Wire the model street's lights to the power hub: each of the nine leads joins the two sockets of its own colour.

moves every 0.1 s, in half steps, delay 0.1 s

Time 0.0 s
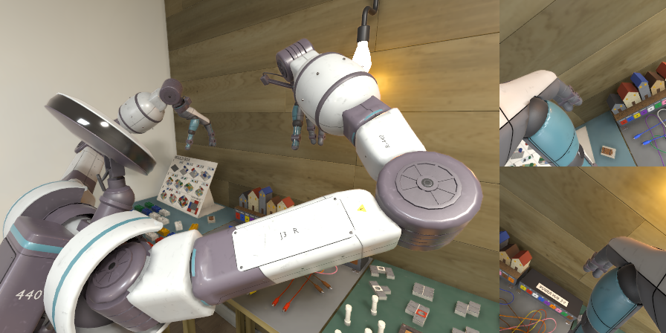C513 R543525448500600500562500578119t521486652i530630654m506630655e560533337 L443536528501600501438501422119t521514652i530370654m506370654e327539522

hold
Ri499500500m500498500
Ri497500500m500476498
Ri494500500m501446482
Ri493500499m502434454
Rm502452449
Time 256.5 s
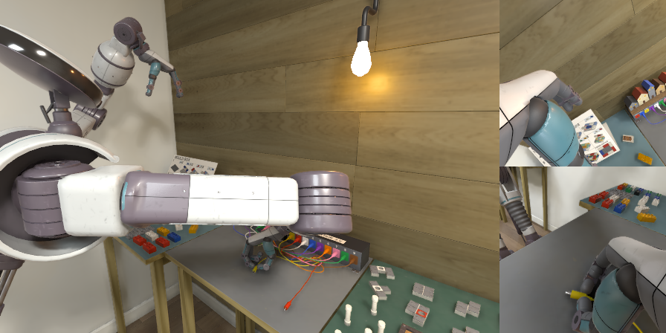C513 R501643455485594469410500543000t525543632i528570635m509554591e531544365 L408480527501600501432501427119t521514652i530370654m506370654e312502545

Ri500495498m500500496
Rm500500496
Ri501495498m500500496
Rm500500496
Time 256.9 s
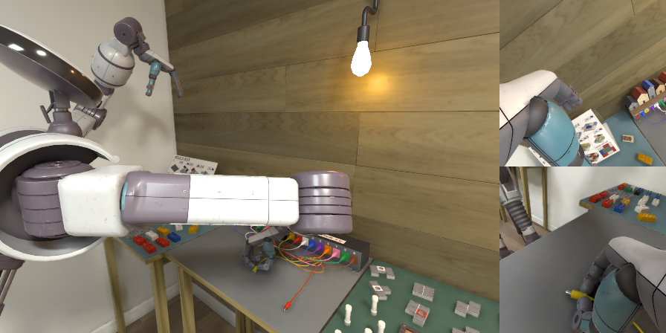C513 R501643455485594469410500543000t525544632i527569634m509554586e531544365 L408480527501600501432501427119t521514652i530370654m506370654e313502545

R500500500t501510497i502491496m500500496
R500496500t501513495i502488494m500501497
R499486501m500501498e500488497
R500472503t501510496i502491496m500501498e501480499
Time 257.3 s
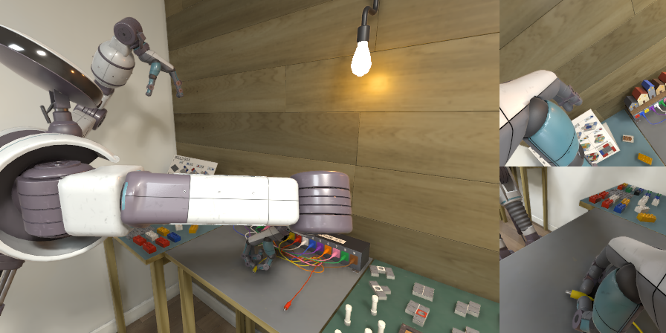C513 R501643455485594469410500543000t525544633i527569635m509554581e531544365 L408480527501600501432501427119t521514652i530370654m506370654e313502545

R497456511500486500500t501506498i501494498m500501498
R492442521501460501500
R484436542501436501500t501507497i501494497
R478446559501420501500t501509496i501492496
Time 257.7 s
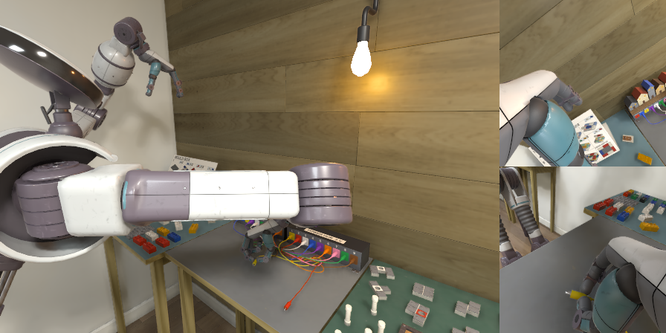C513 R501635457489594468405500532000t524544633i527569636m509555578e531540369 L408480526501600501432501427119t521514652i530370654m506370654e313502545

R472466573500412500500t502510495i502491495e470482653
R470482580500410500500t502511494i502489494e459486658
R469492584500410500500t502513493i503488493e448492658
R470500582500410500500t502514493i503487493e441498648
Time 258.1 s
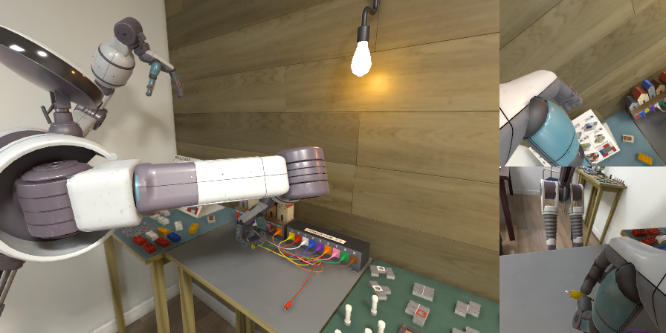C513 R497627472509595470405498467000t525544633i527569635m509556578e524536404 L408480527501600501432501427119t521514652i530370654m506370654e313502545

R470504582500410500500e436500636
R469508581500410500500t502515492i500486492e433498622
R469508581500408500500e426474615
R472510578500408500500e424460606
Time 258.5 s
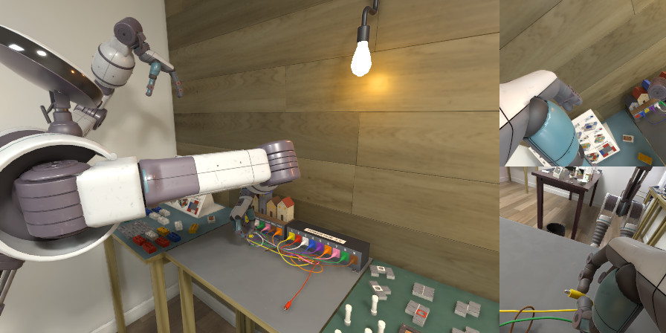C513 R492627487522595479436498423000t525545633i531568635m509556578e514536423 L408480527501600501432501427119t521514652i530370654m506370654e313502545

R473508580500410500500e430464587
R474510578500410500500e439480570
R474508578500410500500e445482559
R474508578499410501500e453482546
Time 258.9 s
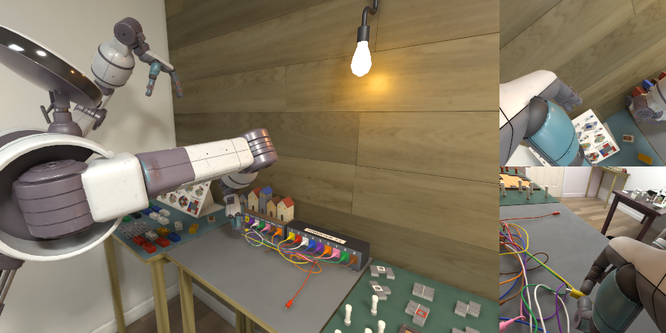C513 R487630504529596495494497400000t525545633i527569636m509556578e500530441 L408480527501600501432501427119t521514652i530370654m506370654e313502545

R476508577499412501500e466494534
R478508573500416500500
R481508564501428499500
R482504555501444499500
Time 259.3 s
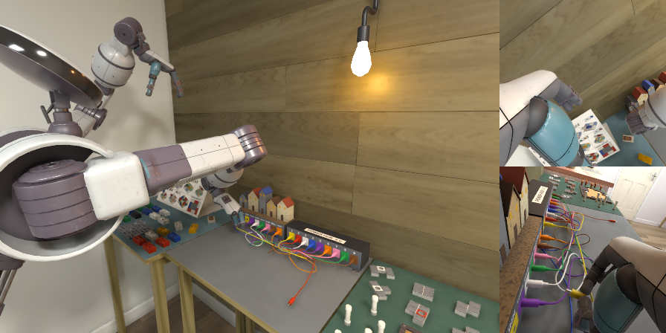C513 R483631519525596511552496415000t524545633i527569636m509556578e493528448 L408480527501600501432501427119t521514652i530370654m506370654e313502545

R486504538500466500500
R492502518500484500500
Rt503513494i502488493
Rt503509496i502492495
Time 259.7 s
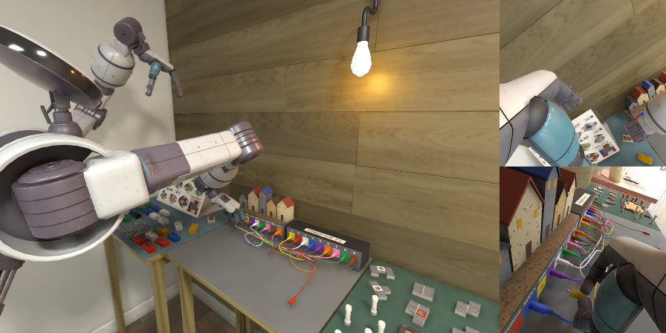C513 R480632528521596517573495432000t524545633i527569636m509556578e490526451 L408480527501600501432501427119t521514652i530370654m506370654e313502545

Rt502507497i501494497
R501502501
R509504513497502503500t502507497i501493496
R520508525493504507500
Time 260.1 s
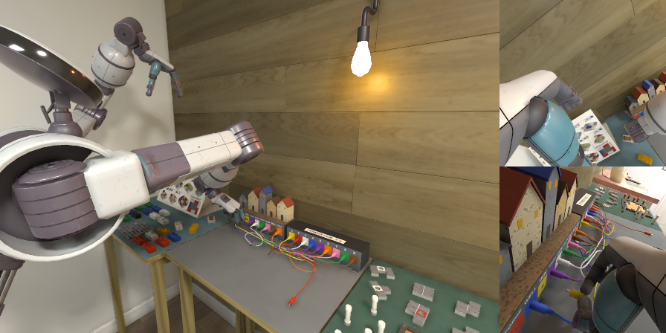C513 R480632528521596517574496432000t525544633i527569636m509556578e491526451 L408480527501600501432501427119t521514652i530370654m506370654e313502545

R526510531490506510500
R527512529491506511500
R519506521494504508500
hold
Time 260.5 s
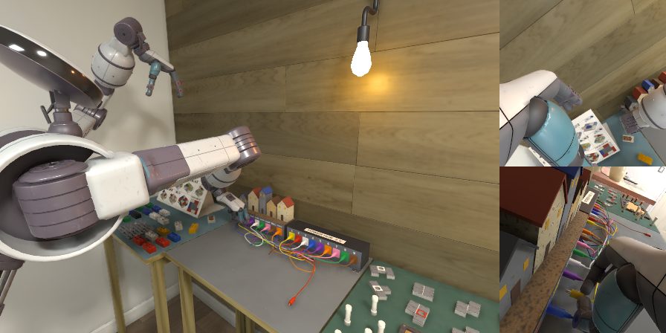C513 R485634533516598510571496430000t525544633i527569636m509556578e488530453 L408480527501600501432501427119t521514652i530370654m506370654e313502545

Rt500509496i502491495
Rt500508496
Rt500507497i501492496
R501498504494500505500
